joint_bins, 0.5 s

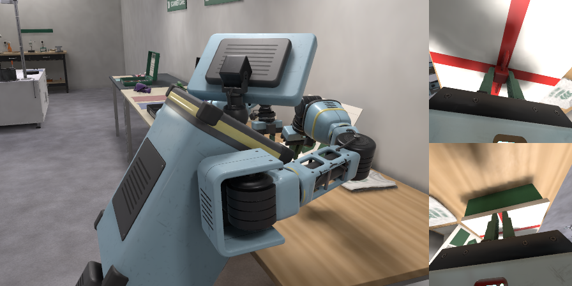R joints 125 -14 -77 71 91 -77 -4, 446 240 970, 0 42 -91, -100 1 0, 10. L joints 116 79 -70 107 98 -100 -60, 446 434 932, 0 -10 -99, 100 1 0, 27. Torso joints 335. Base. Camera -239 -954 1404, 31 91 -27, 95 -32 -1

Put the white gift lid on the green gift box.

128 128 128 128 128 128 128 23 125 129 128 127 127 132 125 1 128 128 128 128
